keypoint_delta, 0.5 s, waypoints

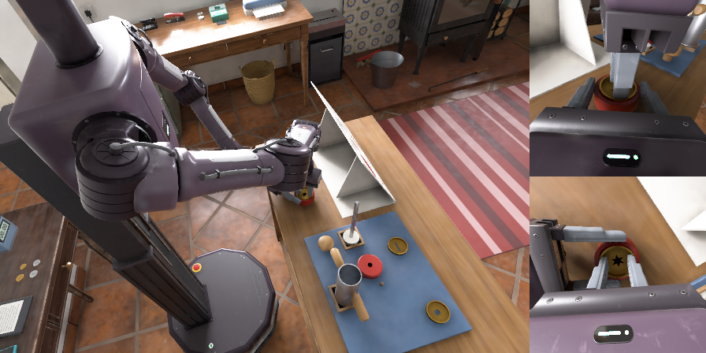R 26 886 646, 0 100 0, 91 0 -41, 30. L 22 892 650, 81 24 -54, -56 0 -83, 70. Base. Camera 1703, -10 77 63, 99 13 0

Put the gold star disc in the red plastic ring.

R501517500495500502504500497 L500501500505501510494501493 B500500500
